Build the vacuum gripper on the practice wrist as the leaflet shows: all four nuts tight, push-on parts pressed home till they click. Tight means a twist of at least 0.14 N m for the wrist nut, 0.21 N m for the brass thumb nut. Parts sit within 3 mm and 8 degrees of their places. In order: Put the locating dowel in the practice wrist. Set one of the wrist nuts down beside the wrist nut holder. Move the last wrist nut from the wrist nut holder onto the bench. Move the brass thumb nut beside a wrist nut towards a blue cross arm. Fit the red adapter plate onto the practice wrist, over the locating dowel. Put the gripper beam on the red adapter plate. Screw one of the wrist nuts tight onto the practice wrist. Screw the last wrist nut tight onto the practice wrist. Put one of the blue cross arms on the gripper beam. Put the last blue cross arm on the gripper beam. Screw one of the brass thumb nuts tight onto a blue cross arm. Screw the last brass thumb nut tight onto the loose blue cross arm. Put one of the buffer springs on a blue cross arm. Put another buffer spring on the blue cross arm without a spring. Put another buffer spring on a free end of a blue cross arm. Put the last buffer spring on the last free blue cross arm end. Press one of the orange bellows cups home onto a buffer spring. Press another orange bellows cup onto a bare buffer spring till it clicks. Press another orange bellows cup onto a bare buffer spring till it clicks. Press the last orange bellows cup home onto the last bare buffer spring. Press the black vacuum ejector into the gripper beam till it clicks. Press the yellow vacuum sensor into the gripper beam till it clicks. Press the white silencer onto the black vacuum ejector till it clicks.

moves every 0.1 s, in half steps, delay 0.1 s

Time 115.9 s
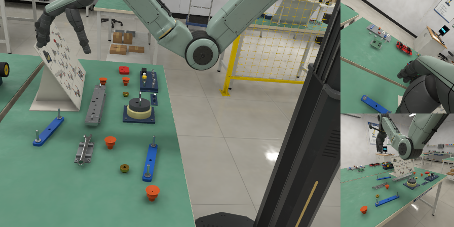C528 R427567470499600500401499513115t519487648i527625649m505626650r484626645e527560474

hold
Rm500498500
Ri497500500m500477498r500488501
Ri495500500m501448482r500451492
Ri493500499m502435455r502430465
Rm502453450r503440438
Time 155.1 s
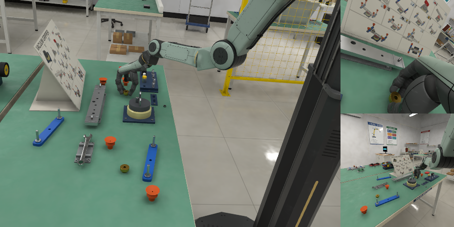C528 R462646571496600502407496538019t519536649i532573651m508574649r487549570e555570506

R479466438500504500500
R471476413500506500500i498490497m500494498r500502499
R467486403500508500500t503518496i498489497
R470494399500506500500t503520494i498488496m500493497
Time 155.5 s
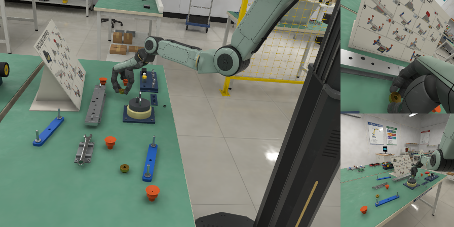C528 R458639558496600502409495541019t519535649i531573651m508574649r487551568e558573498

R475498396499506498500m499492497
R481500395499506498500
R488498395500506500500i497488496
R499500393498506501500
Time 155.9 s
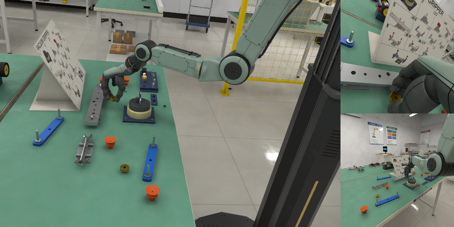C528 R452639532497600503412496546018t519536649i532573651m508574649r487552568e563576487

R509500394498506501500
R519500395500506500500
R530500398499508498500
R540500404497508499500
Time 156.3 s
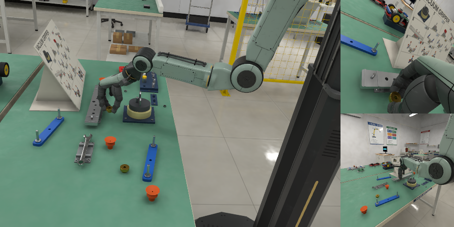C528 R454638511496600503414495550018t519536649i531573651m507574649r487552568e569578481

R549500407498506501500
R558500409499506498500
R561502412499506498500
R563506415499506498500
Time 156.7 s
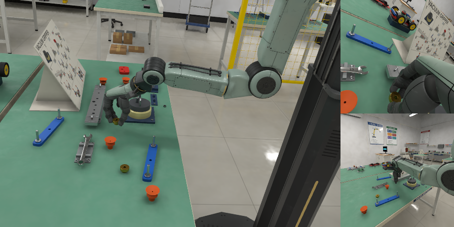C528 R467638488496600503417495556018t519536649i531573651m507574649r487552568e584579478

R564516424499506498500
R557524436499504498500
R540532455498504497500
R521534476
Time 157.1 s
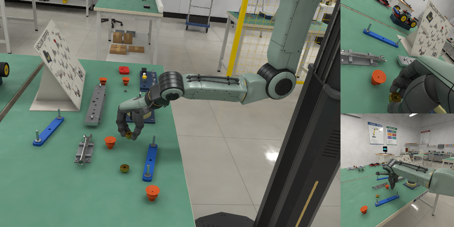C528 R479641474495600504420494559018t519536649i531573651m507574649r487552568e592579479

R508528490
R502518496497500499500
R500514500
R501512502
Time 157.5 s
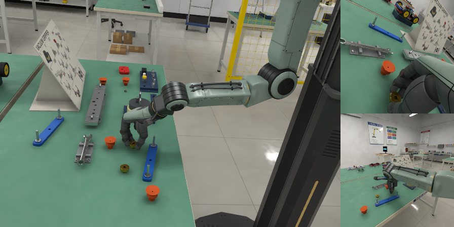C528 R482647470497600503420495560018t519536649i531573651m507574649r487552568e592579480

R500506500t503514497i498490497m500496499
hold
Rt503516495i498489496m500495498
Rt504519494i498488496m500494497
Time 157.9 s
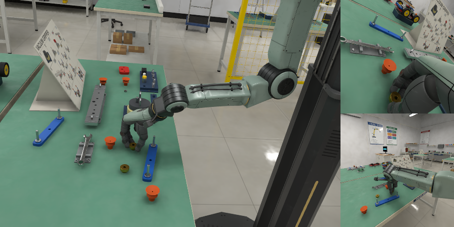C528 R482648470497600503420496560019t519535649i531573651m507574650r487552568e592579480

Rt503515496i498491497m500495498
Rt501505499i499497499m500499499
R500502500t500499500i500501500m500501500
hold
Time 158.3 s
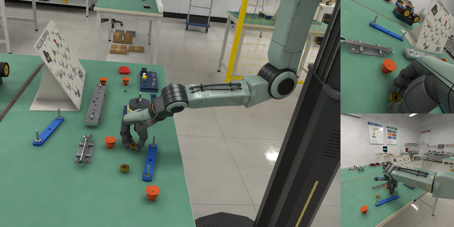C528 R482648470497600503420496560019t520535649i531574651m507574649r487552568e592579480

Rt500499500i500501500m500501500
Rt500499500m500501500
Rt500497500i500503500m500504500
Rt500493500i499508499m500508500r500498503
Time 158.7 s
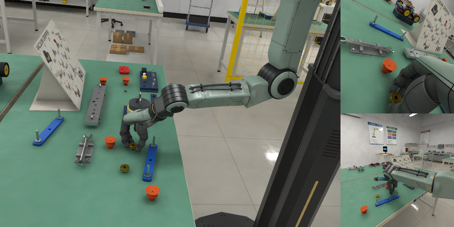C528 R482648470497600502420496560024t519533649i531576651m507576649r487552568e592579480

Rt500490500i499511499m500510500r500497507
Rt500488500r500497508
Rt500490499i500505500r500498507
Rm501502500r500500505
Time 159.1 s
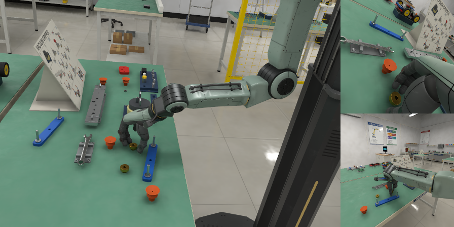C528 R482648470497600502420496560046t519522648i530587650m507586649r487548576e592579480

R500498500t500497500
R500486500t500503500r500500502
R500474500t500506501
R500472500
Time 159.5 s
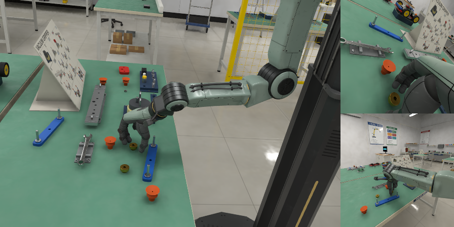C528 R482646470497600502420496560048t519520648i530587650m508587649r487549579e592579480

R500478500
R500488500t500502500
R500496500
hold
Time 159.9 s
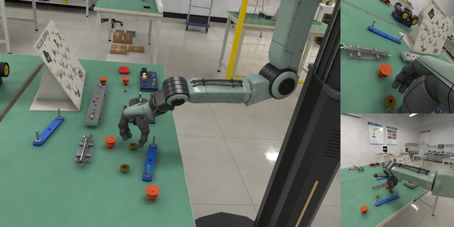C528 R482642470497600503420496560043t519525649i530587650m508587649r487548579e593579480

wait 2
R498500501
R496500500 B498500500
R494500501 B497500500
R494500501 B496500500
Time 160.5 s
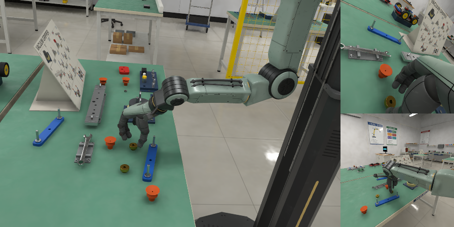C528 R482642470497600503420496560043t519525649i530587650m508587649r487548579e593579479

R489500502 B495500500
R487500501 B493500500
R485498502 B492500500
R483498503 B491500500
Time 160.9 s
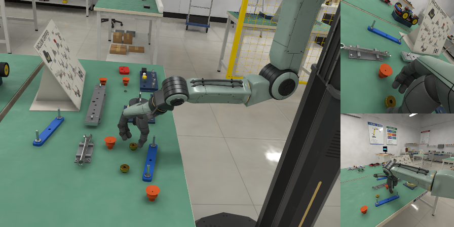C528 R482642470497600503420496560043t519525649i530587650m508587649r487548579e593579479

R480500502 B490500500
R479500501 B489500500
R478500502 B489500500
R475500505 B488500500
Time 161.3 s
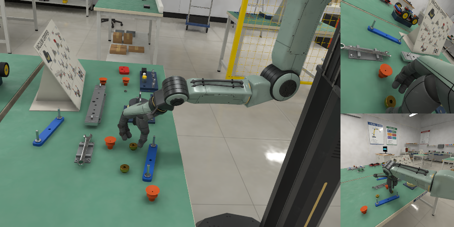C528 R482642470497600503420496560043t519525649i530587650m508587649r487548579e593579477

R473500505 B487500500
R472498503 B486500501
R474498504 B485500501
R472498503 B485500500
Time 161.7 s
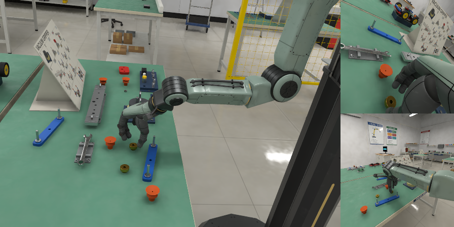C528 R482642470497600502420496560043t519525649i530587650m508587649r487548579e593579475

R470500504 B484500500
R468500505 B484500500
R468500505 B484500500
R467498503 B484500500
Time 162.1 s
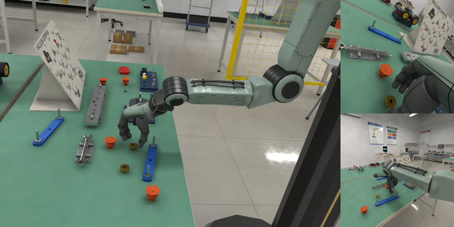C528 R482642470497600503420496560043t519525649i530587650m508587649r487548579e594578473

R468500505 B483500500
R468498505 B483500500
R468498505 B483500500
R468500505 B484500500
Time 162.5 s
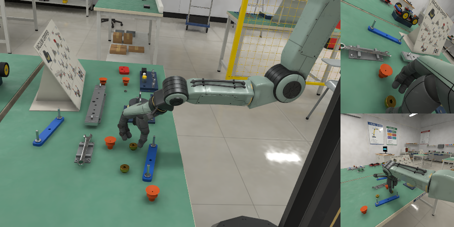C528 R482642470497600503420496560043t519526649i530587650m508587649r487548579e594577471

R468500505 B484500500
R467500503 B484500500
R470498504 B485500500
R473498505 B486500501
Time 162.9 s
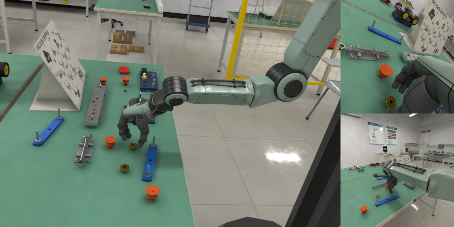C528 R482642470497600503420496560043t519526649i530587650m508587649r487548579e595575469

R472498503 B486500501
R474500504 B486500500
R476500503 B487500500
R478500502 B488500500
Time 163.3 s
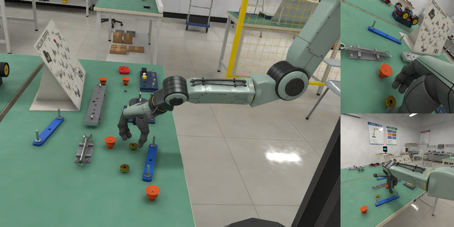C528 R482642470497600503420496560043t519526649i530587650m508587649r487548579e595574468

R479498503 B489500500
R480500505 B490500500
R480500502 B491500500
R484500500 B492500500
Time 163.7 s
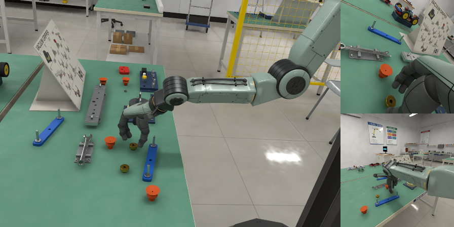C528 R482642470497600503420496560043t519526649i530587650m508587649r487548579e594572466

R487500501 B493500500
R488500503 B494500500
R490500503 B495500500
R494500501 B496500500
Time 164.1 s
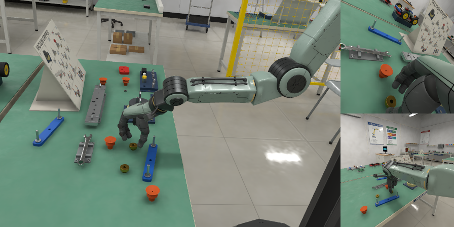C528 R482642470497600503420496560043t519526649i530587650m508587649r487548579e594571466

hold
hold
R498500501
B500500499
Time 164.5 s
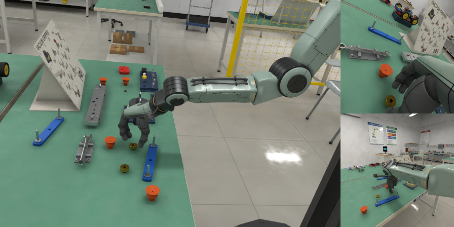C528 R482642470497600503420496560043t519526649i530587650m508587649r487548579e595570466

B500500498
R499498498 B500500496
R500498496 B500500495
R500500493 B500500494
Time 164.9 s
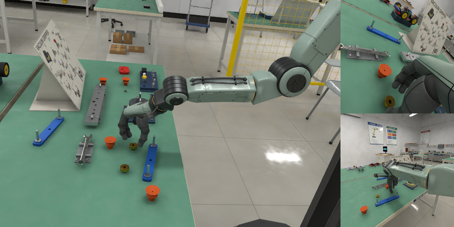C528 R482642471497600503421496561043t519526649i530587650m508587649r487548579e594570466

R500500488500498500500 B500500493
R499500487 B500500492
R500500484500496500500 B500500491
R500500481 B500500490
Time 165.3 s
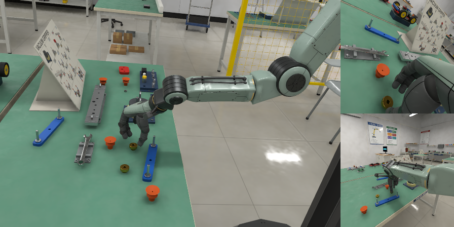C528 R482642472497600503421496561043t519526649i530587650m508587649r487548579e594570467

R499500479500496500500 B500500489
R498500478500496500500 B500500488
R499500475500496500500 B500500487
R500500472500496500500 B500500486
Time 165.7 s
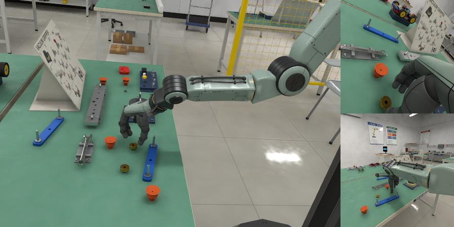C528 R482642474497600503421496562043t519526649i530587650m508587649r487548579e594570467

R500500469500496500500 B500500485
R499498468500494500500 B500500484
R498500466500494500500 B500500483
R499500463498494501500 B500500483
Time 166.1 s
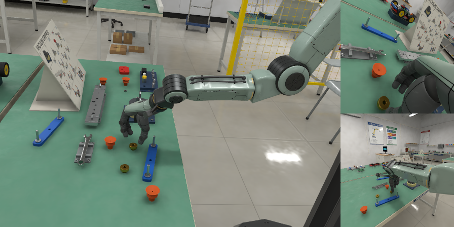C528 R482642475497600503422495562043t519526649i530587650m508587649r487548579e594570468

R500500461498492501500 B500500482
R499500459500492500500 B500500481
R499500459500494500500 B500500480
R498500454500494500500 B500500480
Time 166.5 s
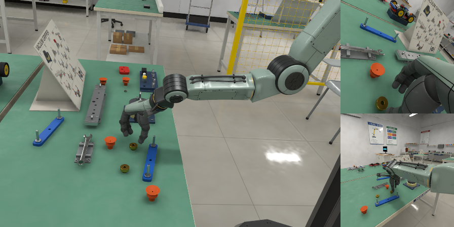C528 R482642476496600503422495563043t519526649i530587650m508587649r487548579e594570470

R498500454499492498500 B500500480
R497500453499492498500 B500500479
R499500452500492500500 B500500478
R501500451500492500500 B500500477
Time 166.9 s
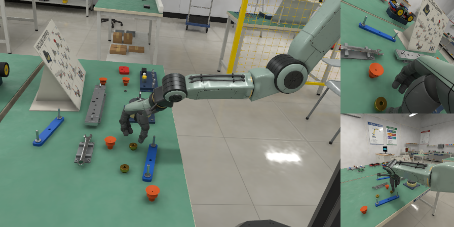C528 R482642477497600503423496563043t519526649i530587650m508587649r487548579e594569470

R500500449498492501500 B500500477
R497500448498490501500 B500500477
R498500445500490500500 B500500477
R498500445500490500500 B500500476
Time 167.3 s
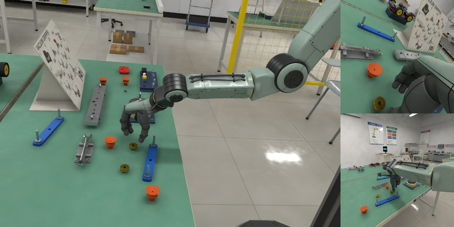C528 R482642478496600503423495563043t519526649i530587650m508587649r487548579e594569471

R498500445500490500500 B500500476
R498500445499492498500 B500500476
R497500444499492498500 B500500476
R497500444498490501500 B500500475
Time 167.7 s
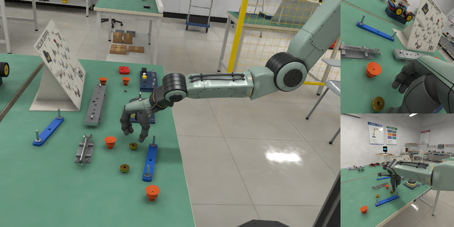C528 R482642478497600503423496564043t519526649i530587650m508587649r487548579e593569472

R498498443498490501500 B500500475
R498498443500490500500 B500500476
R497498441500490500500 B500500476
R497500441500490500500 B500500475
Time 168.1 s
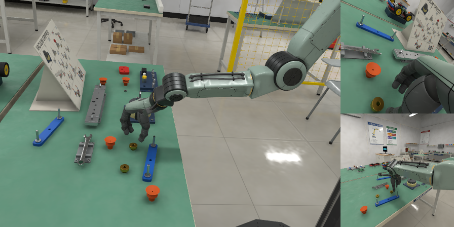C528 R482642478497600503423495564043t519526649i530587650m508587649r487548579e593568473

R497502444500490500500 B500500476
R497502444498490501500 B500500476
R498500443497490499500 B500500476
R499498444499490498500 B500500477
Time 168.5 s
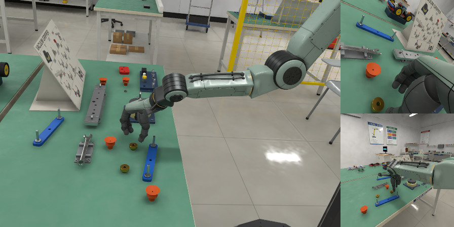C528 R482642479496600503423495564043t519526649i530587650m508587649r487548579e593568474

R497498444500490500500 B500500478
R497500444500492500500 B500500478
R498500445500492500500 B500500478
R497500448498492501500 B500500478
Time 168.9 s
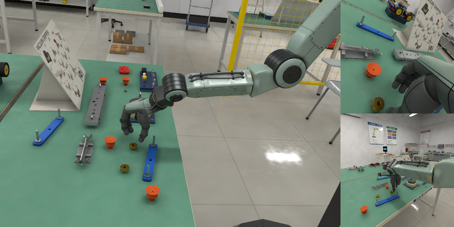C528 R482642478497600504423495564043t519526649i530587650m508587649r487548579e593567474

R498500450498492501500 B500500479
R498500450500490500500 B500500480
R498500450500490500500 B500500480
R499500452499492498500 B500500481
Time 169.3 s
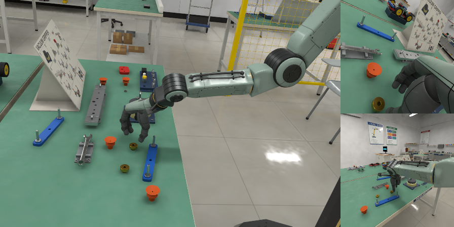C528 R482642478497600504423495563043t519526649i530587650m508587649r487548579e593566475

R498500454499492498500 B500500482
R497500455498492501500 B500500482
R498500457498494501500 B500500483
R499498459500494500500 B500500484
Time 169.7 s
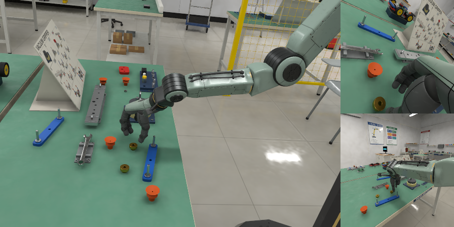C528 R482642477497600503423496564043t519526649i530587650m508587649r487548579e592565475

R499498459500492500500 B500500485
R498500462500494500500 B500500486
R499500463500494500500 B500500487
R498500466500494500500 B500500488
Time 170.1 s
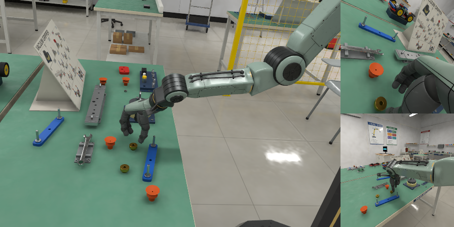C528 R482642476497600503423495563043t519526649i530587650m508587649r487548579e592565475

R500500469500494500500 B500500489
R500500472 B500500490
R499500475498496501500 B500500491
R497500476498496501500 B500500492
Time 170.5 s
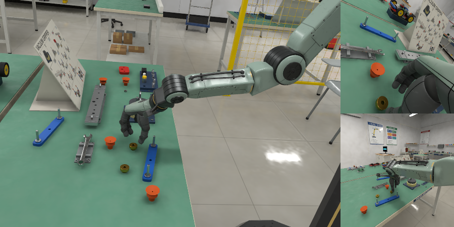C528 R482642476497600503422495563043t519526649i530587650m508587649r487548579e592564475

R498500478500496500500 B500500493
R500498481500496500500 B500500494
R500498484 B500500495
R499500487499498498500 B500500496
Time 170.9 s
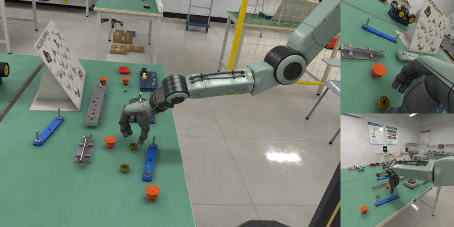C528 R482642474496600503422495562043t519526649i530587650m508587649r487548579e592564474

R500500488 B500500497
R501500490500498500500
R499500491
R499500494
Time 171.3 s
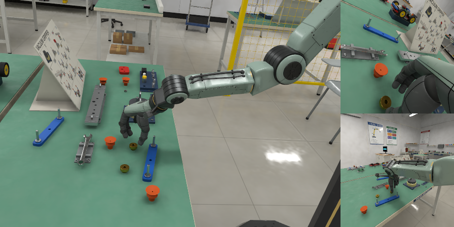C528 R482642473497600503421496562043t519526649i530587650m508587649r487548579e592564474

R500498496500498500500
R501500497
hold
hold
